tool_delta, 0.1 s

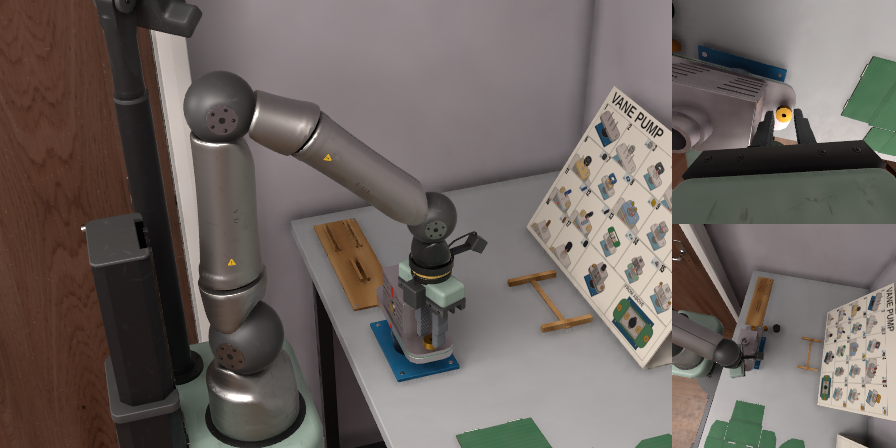R 106 1036 1278, 0 100 0, 58 0 -82, 28. Base. Camera 1993, -3 54 84, 100 5 0

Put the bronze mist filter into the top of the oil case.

R499500460500500500500 B500500500
